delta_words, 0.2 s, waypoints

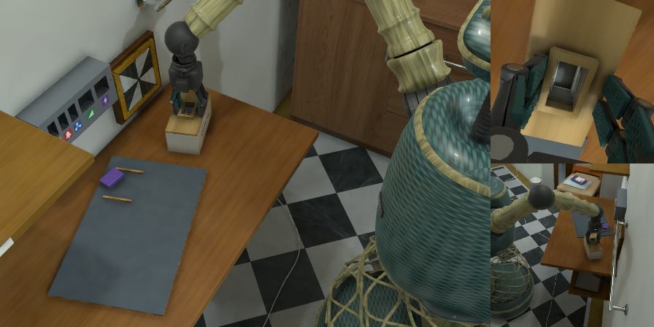R -159 1036 1106, 1 100 0, 99 -1 -17, 60. Camera 1142, 0 76 65, 100 0 0

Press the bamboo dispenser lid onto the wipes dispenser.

R right 1 up 6
